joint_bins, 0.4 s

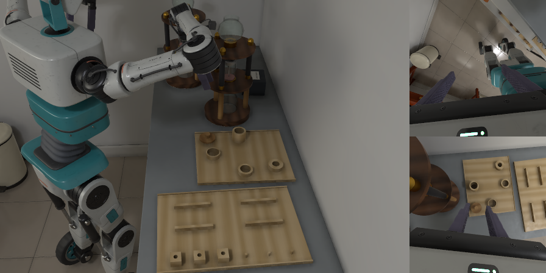R joints 128 54 -114 118 -85 97 -62, 428 -310 271, 17 -30 -94, -86 -51 0, 43. L joints 128 58 -97 116 -47 110 -115, 284 250 344, -26 0 -97, 0 -100 0, 128. Torso joints 401. Base. Camera -468 -1098 984, 58 52 -63, 67 -74 0

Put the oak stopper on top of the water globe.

86 133 111 143 82 96 151 87 128 128 128 128 128 128 128 255 129 128 128 128
